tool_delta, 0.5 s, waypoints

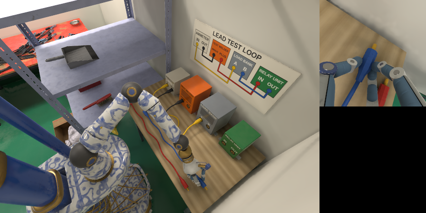R 159 857 155, 36 76 -55, -83 -1 -56, 11, tips 0 -30 146, 5 2 147, -5 2 147. Base. Camera 1708, -4 79 61, 100 5 0

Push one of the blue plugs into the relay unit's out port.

R506495493499500501530t500535481i460478455m540478455 B500500500
